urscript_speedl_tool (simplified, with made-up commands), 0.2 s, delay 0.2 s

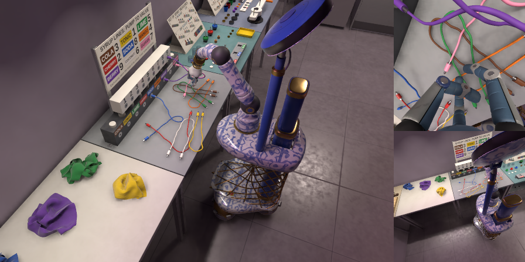R -53 1227 1552, -26 96 8, 94 28 -21, 26, tips 0 28 102, 15 8 146, -16 8 146. Base. Camera 2169, -1 74 67, 100 1 0

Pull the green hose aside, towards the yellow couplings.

speedl(in_tool([-0.009, 0.012, 0.065, -0.02, -0.01, 0.01]), a=5)
rq_move(209)
set_thumb([0.000, 0.000, 0.000])
set_index([0.000, 0.000, 0.000])
set_middle([0.000, 0.000, 0.000])
set_base([0.000, 0.000, 0.00])
